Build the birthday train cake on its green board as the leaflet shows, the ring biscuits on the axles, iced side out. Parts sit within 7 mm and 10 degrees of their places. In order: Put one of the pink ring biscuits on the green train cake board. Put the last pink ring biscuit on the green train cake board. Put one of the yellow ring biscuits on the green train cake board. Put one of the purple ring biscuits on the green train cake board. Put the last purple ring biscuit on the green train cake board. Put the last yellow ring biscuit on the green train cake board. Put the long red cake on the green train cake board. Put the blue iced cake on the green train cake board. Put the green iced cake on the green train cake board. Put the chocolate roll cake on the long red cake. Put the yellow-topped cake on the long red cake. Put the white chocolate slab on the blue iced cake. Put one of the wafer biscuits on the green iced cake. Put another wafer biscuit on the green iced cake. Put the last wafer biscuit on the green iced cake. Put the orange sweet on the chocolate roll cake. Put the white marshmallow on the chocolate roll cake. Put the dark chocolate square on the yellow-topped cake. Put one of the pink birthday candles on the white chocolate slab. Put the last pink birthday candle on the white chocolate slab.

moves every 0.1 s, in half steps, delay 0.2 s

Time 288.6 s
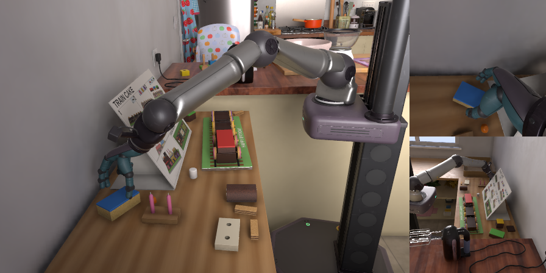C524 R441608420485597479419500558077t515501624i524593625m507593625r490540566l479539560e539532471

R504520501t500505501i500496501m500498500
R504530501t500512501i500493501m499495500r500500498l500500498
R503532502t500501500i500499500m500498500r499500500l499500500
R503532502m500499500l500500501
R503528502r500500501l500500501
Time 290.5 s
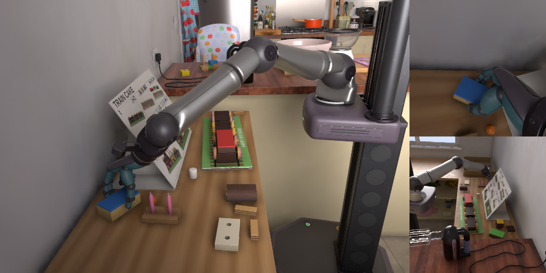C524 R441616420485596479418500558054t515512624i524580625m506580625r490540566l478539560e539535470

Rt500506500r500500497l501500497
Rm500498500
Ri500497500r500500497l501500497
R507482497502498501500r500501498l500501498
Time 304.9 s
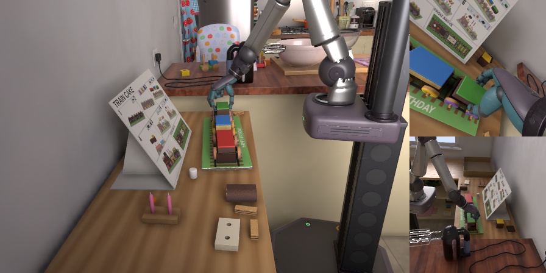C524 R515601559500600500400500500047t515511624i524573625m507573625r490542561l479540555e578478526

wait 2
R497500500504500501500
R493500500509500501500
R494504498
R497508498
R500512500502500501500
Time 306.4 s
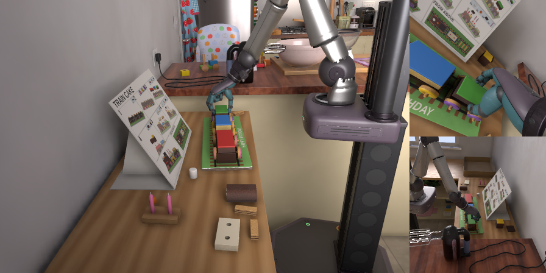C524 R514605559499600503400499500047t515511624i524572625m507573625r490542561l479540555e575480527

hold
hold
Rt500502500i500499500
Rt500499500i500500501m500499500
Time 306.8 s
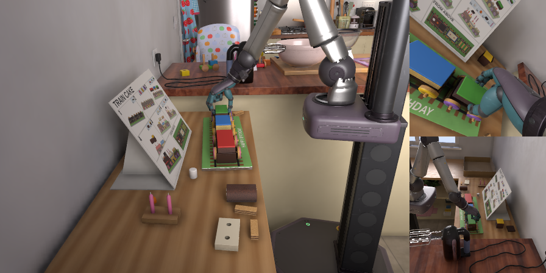C524 R514605559499600503400499500047t515511624i524572625m507573625r490542561l479540555e575480527

Rt500498500i500502500m500502500
R503498500t500496500i500504500m500505500
R503486500t500492500i500513500m500513500r500500501l500500501
R503470500t500494500r500500502l500500502
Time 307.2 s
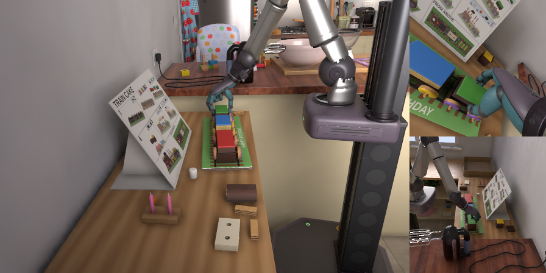C524 R514605559499600503400499500049t515509624i524573626m507573625r490542561l479540555e575480527

R502458501t501500500m500508500
R502456501t500503500r500500502l500500502
R502468501r500500502l500500502
Ri500501500
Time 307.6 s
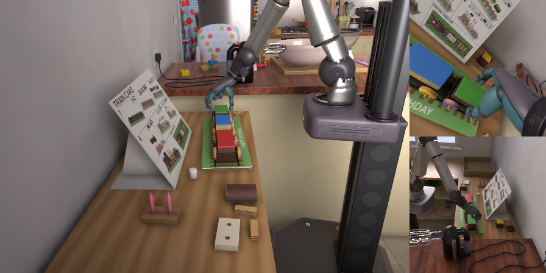C524 R514603559499600503400499500067t515503624i524585626m507585625r490541562l478540557e578478525

Rr500499502
Rl501500501
hold
hold
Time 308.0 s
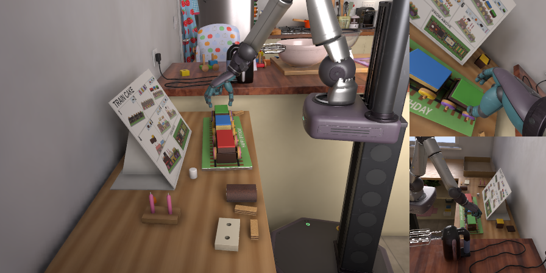C524 R514598559499600503400499500065t515506624i524587626m507587625r490541565l478539559e581477524

R498484464499488502500t500505501i500499500m500498501
R494472429500474503500t501515500i499494500m500494500r500500499l500500499
R493464394499464504500t500506500i500499500m500498500r499500500l500499500
R495470376500458503500t501515498i500492499m500492498r500500498l500500498
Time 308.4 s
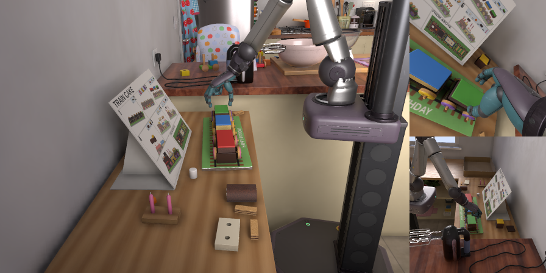C524 R514598558499600503400499499064t515507624i524587626m507586625r490540566l479539559e581477523

R497478367499456502500t500494500i501500500m500501500r500500501l500500501
R499486364497454500500i500501500
R501492365497456500500i500503500
R504498365497456500500
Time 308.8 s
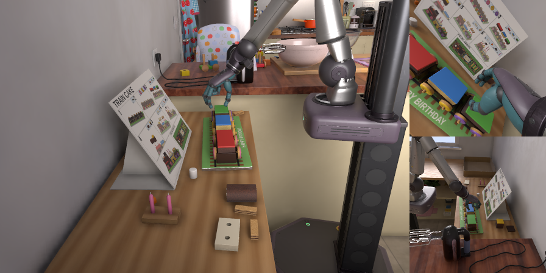C524 R512593539497600503403498477045t516520624i524580625m507580624r490540565l479539558e588474518

R505500363498456499500
R506502364498454499500
R508504363497454498500
R509504364497456498500
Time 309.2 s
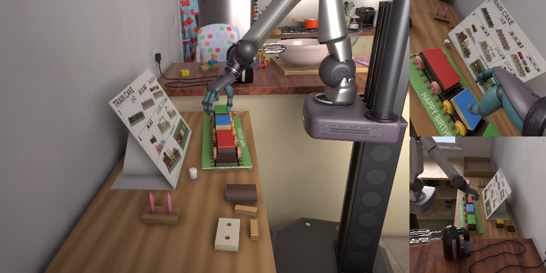C524 R512592519496600501410497456058t515511624i524583625m507583625r490540566l479539560e590473515

R512506363498456499500
R514506364497456500500
R515510366497456500500
R517512367498456499500
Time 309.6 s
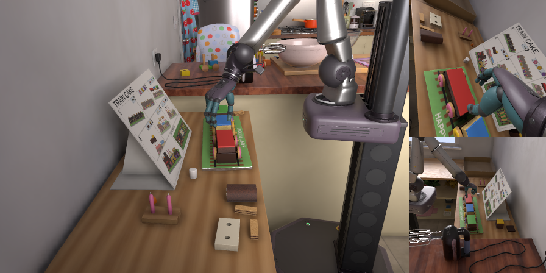C524 R512593494498600500427498432058t515510624i524583625m507583625r490540566l479539560e588474513

R518514365498458499500
R520518366498458499500
R521520368498458499500
R523524369498458499500
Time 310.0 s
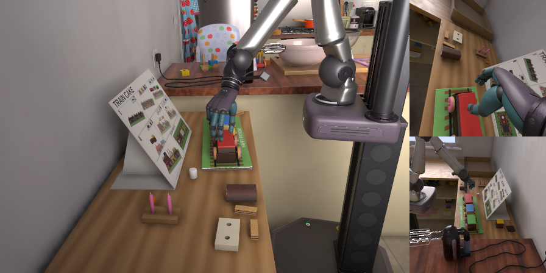C524 R514595471498600499446498416058t515510624i524583625m507583625r490540566l479539560e582476508

R524528370500458500500
R528530372500458500500
R527534379502460501500
R527534391502464501500e454538447
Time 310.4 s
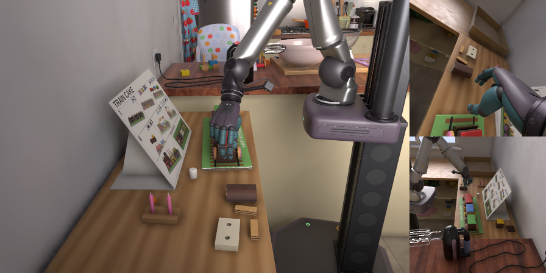C524 R517599449500600498468498405058t515510624i524583625m507583625r490540566l479539560e574480502

R520530414502470501500
R514522439500478500500
R510512465
R506506485500494500500
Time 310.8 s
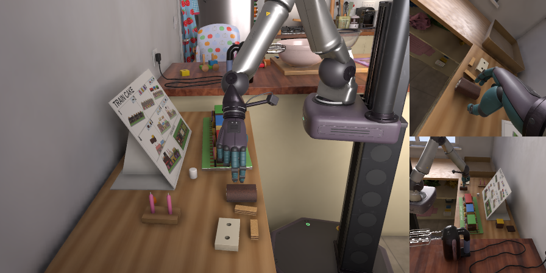C524 R521604432500600500487500401058t515510624i524583625m507583625r490540566l479539560e566486493

hold
hold
hold
hold
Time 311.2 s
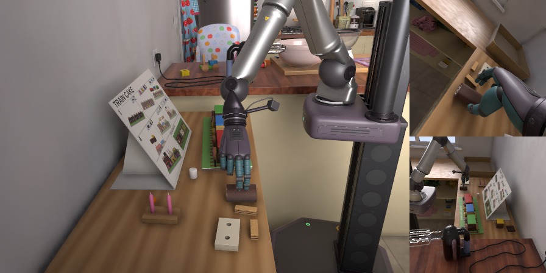C524 R522607425500600500495500400058t515510624i524583625m507583625r490540566l479539560e564488490

hold
hold
hold
R502498504
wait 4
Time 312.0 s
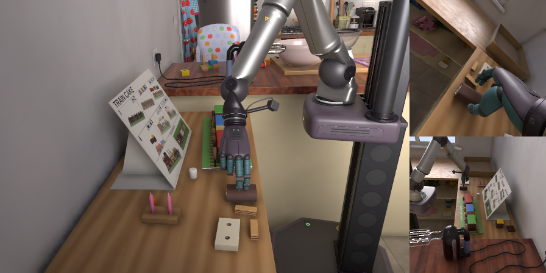C524 R522607426500600500495500400058t515510624i524583625m507583625r490540566l479539560e564488490

R502510501
R502524501
R502534501500502500500
R502536501
R503536502
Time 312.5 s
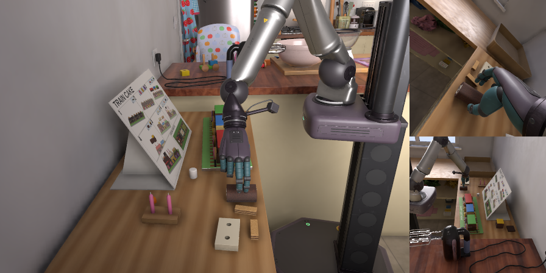C524 R522609426500600500495500400058t515510624i524583625m507583625r490540566l479539560e563489490

R503536502500500500500
hold
R502514501
hold
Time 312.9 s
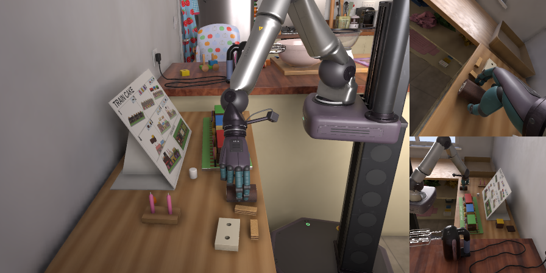C524 R522615426500600500494500400058t515510624i524583625m507583625r490540566l479539560e559492489

hold
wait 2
Rt500506500i500495500m500495500
hold
Rt500506500i500495500m500495500
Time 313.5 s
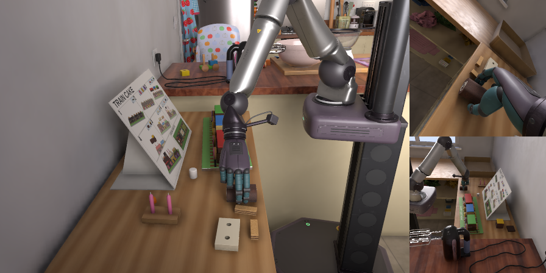C524 R522616426500600500494500400058t515510624i524583625m507583625r490540566l479539560e557493489

Rt500504500i500495500m500495500
Rt500504500i500495500m500495500
Rt500499500i499500500m499500500
Rt500504500i500499500m500499500r500500499l500500499
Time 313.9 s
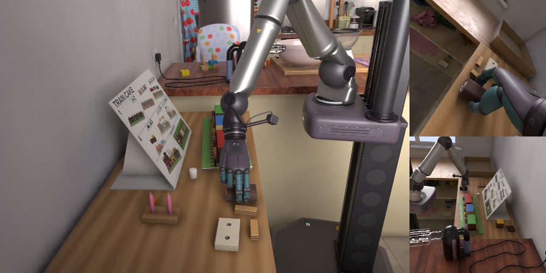C524 R522616426500600500494500400046t515516624i524577625m507578625r490540566l479539560e557493489

Rr500500497l500500497
Rt500505500i500498500m500498500
Rt500505499i500497499m500497499r500500497l501500497
Rm500496499r500501498l501501498
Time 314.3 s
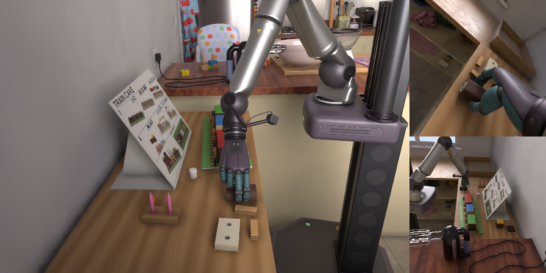C524 R522616426500600500494500400045t515517625i524577625m506577625r490540565l478539559e557493489

Ri500497500r500501498
R501486506500506500500
R499466512500514500500
R495450524500526500500
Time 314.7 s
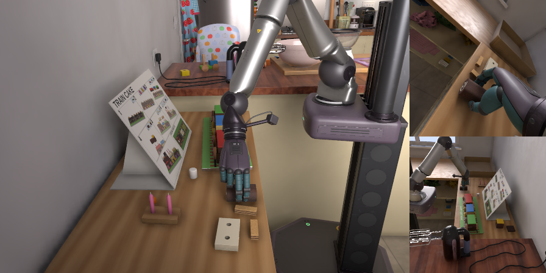C524 R522616426500600500494500400043t515518624i524576625m507575625r490541562l479540556e557493489

R494442535499536502500
R492446549500544500500
R490450555502546501500
R490454559502546501500
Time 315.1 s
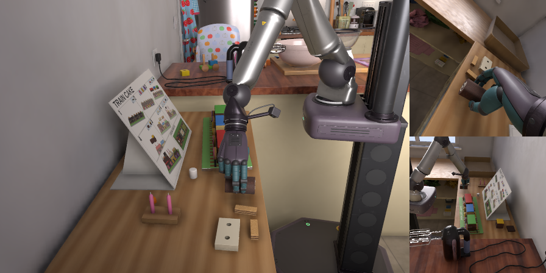C524 R521610429500600500482500402042t515518624i524575626m507575625r490541561l479540555e563488491

R490458562500546503500
R491462565499548502500
R489464566499548502500
R491466567499546502500t501504500i500498500l500500499
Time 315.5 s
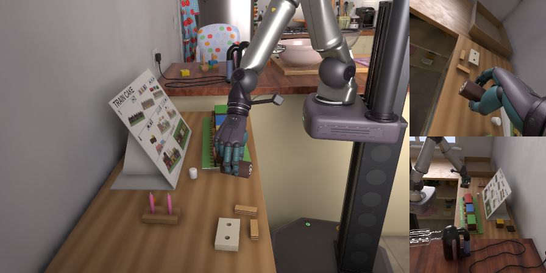C524 R519602438500600500457500410042t515518624i524575626m507575625r490541561l479540555e573481496

R492468566500546503500
R494470567499546504500
R495472568498546503500
R494472570498546503500t500505500i499497500
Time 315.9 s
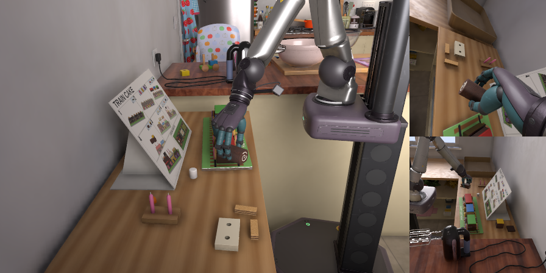C524 R517597449499600500434499425041t516518624i524575626m507575625r490541561l479540555e581477500

R495476573498548503500e542486528
R495480573498548503500e535488530
R496486574498548503500e529492528
R496492574499546502500
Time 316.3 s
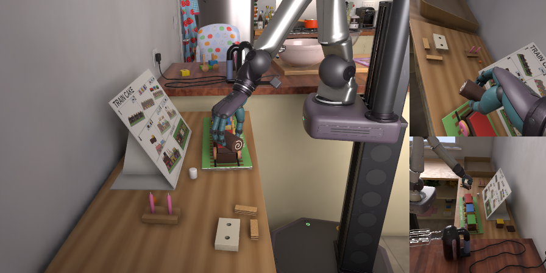C524 R516592460497600499417497445041t516519625i523574626m507575625r490541561l479540555e589474504

R497500569500546500500
R497510566500546497500
R498520560501546496500
R499526553500542493500
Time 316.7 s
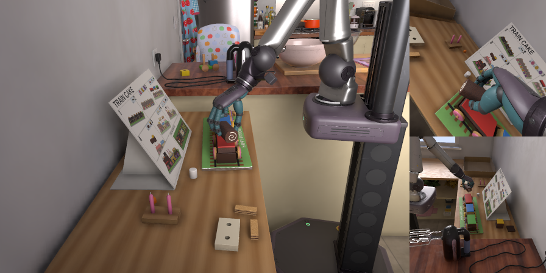C524 R515591472495600499405495469040t516519625i523574626m507575625r490541561l479540555e594472508

R501530540500536493500
R500526527502526494500
R501516513501516496500
hold
